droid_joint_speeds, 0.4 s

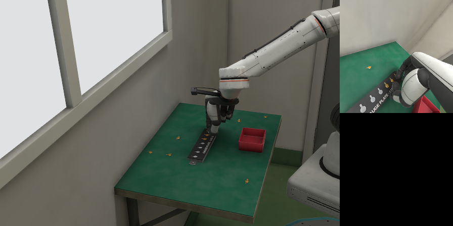R joints -47 -2 123 -63 74 97, 461 232 30, 8 9 -99, 69 -73 -1, 3, tips 24 49 155, 25 85 156, 9 62 105, -14 57 94, -30 55 84. Torso joints 317. Camera -288 1255 767, 60 -65 -46, -75 -66 -4

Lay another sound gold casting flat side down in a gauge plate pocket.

[0.30, -0.37, 0.33, 0.16, -0.62, -0.64, 0.98, 0.000, 0.000, 0.000, 0.003, 0.002, 0.001, 0.000, 0.000, 0.000, 0.000, 0.000, 0.000, 0.000, 0.000, 0.000, 0.000]
